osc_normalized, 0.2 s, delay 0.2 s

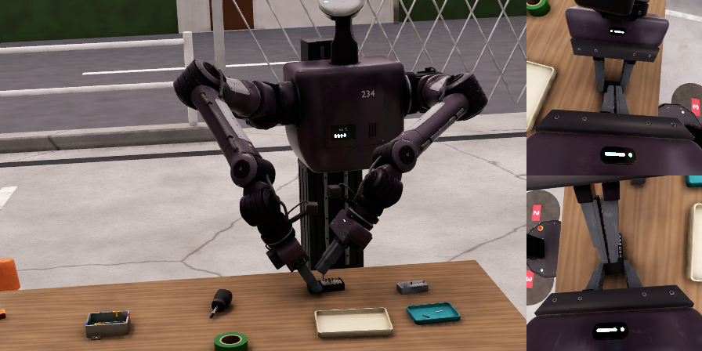R 564 -236 17, 1 51 -86, 100 -2 1, 34. L 559 -212 49, -1 -64 -77, -100 2 0, 2. Camera 2233 -666 730, -95 19 -26, 21 98 -4

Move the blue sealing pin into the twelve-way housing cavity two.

[0.000, -0.001, 0.000, 0.000, 0.000, 0.000, 1.00, -0.002, 0.073, -0.008, 0.000, 0.000, 0.000, 0.94]
